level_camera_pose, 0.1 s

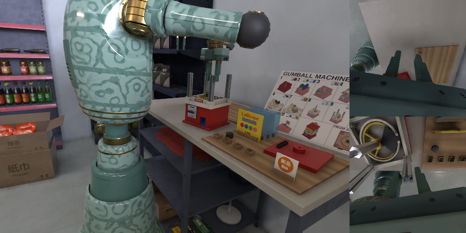R 163 90 864, 0 100 0, 68 0 -74, 30. L 37 -44 1394, 0 100 0, 98 0 18, 30. Base. Camera 1143, 1 29 96, 100 -3 0
R541522466500600500568500426030 L509489598500600500598500518030 B500500500

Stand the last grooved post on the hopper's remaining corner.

hold
